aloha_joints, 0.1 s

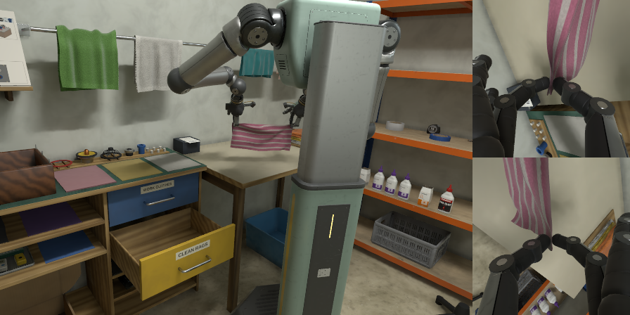R joints 2 5 -7 116 -36 -80 46, 558 -145 986, 56 9 -83, 83 -3 56, 0, tips 0 -10 144, 23 86 142, 0 8 146, -23 90 139. L joints 38 45 -54 113 -60 -53 119, 564 166 986, 56 -11 -82, -83 2 -56, 1, tips 0 11 144, 23 -78 145, 0 -8 145, -23 -78 145. Torso joints 886. Base. Camera -994 540 1286, 93 -23 -29, -23 -97 6
[0.671, 0.784, -0.938, 1.972, -1.054, -0.928, 2.068, 0.01, 0.000, 0.011, 0.144, 0.023, -0.078, 0.145, 0.000, -0.008, 0.145, -0.023, -0.078, 0.145, 0.035, 0.085, -0.120, 2.017, -0.626, -1.405, 0.795, 0.00, 0.000, -0.010, 0.144, 0.023, 0.086, 0.142, 0.000, 0.008, 0.146, -0.023, 0.090, 0.139, 0.886, 0.000, 0.000, 0.000]

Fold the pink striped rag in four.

[0.681, 0.781, -0.932, 1.972, -1.096, -0.924, 2.096, 0.00, 0.000, 0.006, 0.142, 0.023, -0.078, 0.145, 0.000, -0.001, 0.142, -0.023, -0.078, 0.145, 0.014, 0.090, -0.158, 2.037, -0.482, -1.416, 0.692, 0.00, 0.000, -0.005, 0.142, 0.023, 0.090, 0.139, 0.000, 0.001, 0.143, -0.023, 0.090, 0.140, 0.885, 0.000, 0.000, 0.000]
